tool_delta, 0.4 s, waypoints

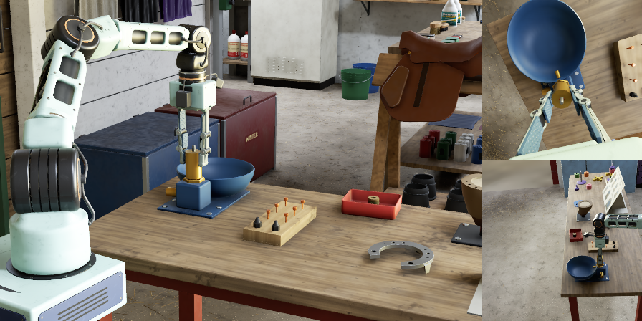R -110 518 1852, 0 100 1, 88 0 -47, 39. Base. Camera 1470, 0 27 96, 100 -1 0

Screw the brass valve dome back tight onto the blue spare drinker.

R501500501500500500510 B500500500
